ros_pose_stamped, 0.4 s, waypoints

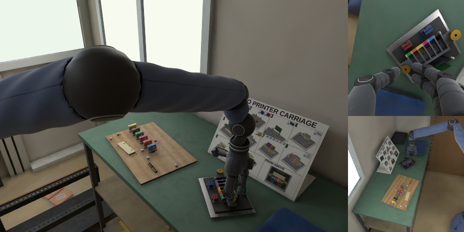R -189 -1039 88, -1 0 -100, 52 -85 -1, 27, tips 0 -26 177, 15 24 178, -15 24 178. Base. Camera -692 -567 736, 79 -39 -47, -45 -89 -1
pose: {position: {x: -0.1889, y: -1.0395, z: 0.0880}, orientation: {x: -0.963, y: -0.271, z: 0.005, w: 0.003}}
gripper: {position: 0.0271}
thumb: {thumb_x: 0.0000, thumb_y: -0.0255, thumb_z: 0.1770}
index: {index_x: 0.0152, index_y: 0.0240, index_z: 0.1781}
middle: {middle_x: -0.0152, middle_y: 0.0243, middle_z: 0.1780}
base: {forward: 0.0000, left: 0.0000, turn_left: 0.000}

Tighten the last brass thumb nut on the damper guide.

pose: {position: {x: -0.1907, y: -1.0414, z: 0.0867}, orientation: {x: -0.759, y: -0.651, z: 0.002, w: 0.004}}
gripper: {position: 0.0273}
thumb: {thumb_x: 0.0000, thumb_y: -0.0253, thumb_z: 0.1769}
index: {index_x: 0.0152, index_y: 0.0239, index_z: 0.1784}
middle: {middle_x: -0.0152, middle_y: 0.0244, middle_z: 0.1779}
